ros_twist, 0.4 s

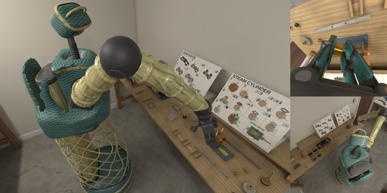R 711 -519 174, 32 -16 -93, 30 95 -6, 20. Base. Camera 267 -975 883, 16 79 -60, 97 -22 -4

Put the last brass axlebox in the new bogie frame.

twist: {linear: {x: -0.014, y: 0.240, z: 0.000}, angular: {x: -0.07, y: 0.05, z: 0.58}}
gripper: {position: 0.000}
cmd_vel: {linear: {x: 0.000, y: 0.000}, angular: {z: 0.000}}
